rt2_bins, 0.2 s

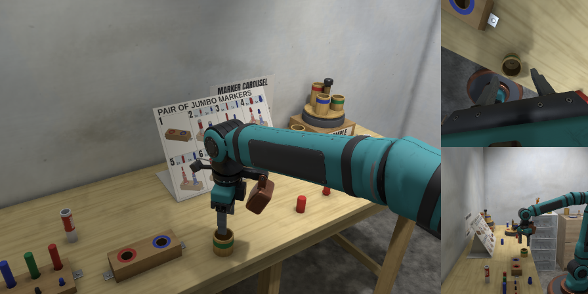R 515 39 901, 0 -1 -100, 65 -76 0, 67. Camera -35 424 1483, 73 -48 -49, -55 -83 0

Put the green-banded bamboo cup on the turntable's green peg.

0 128 130 125 128 128 128 101
